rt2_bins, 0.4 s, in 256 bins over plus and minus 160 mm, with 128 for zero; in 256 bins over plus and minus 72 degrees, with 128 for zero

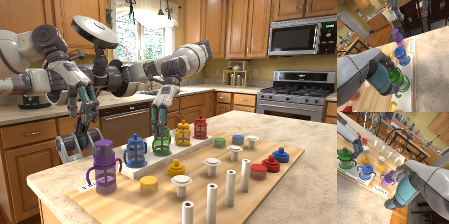R 565 -342 220, 0 0 -100, 100 0 0, 80, tips 22 8 153, 34 108 154, 9 108 155. L 656 -78 133, -1 -1 -100, -50 87 0, 49, tips 21 -20 153, 34 -90 154, 9 -88 154. Base. Camera 1218 -667 373, -65 73 -21, 74 67 0

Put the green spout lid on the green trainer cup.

0 128 128 128 128 128 128 84 128 128 128 128 128 128 128 128 128 128 128 127 128 128 77 183 128 128 128 128 128 128 128 128 128 128 128 128
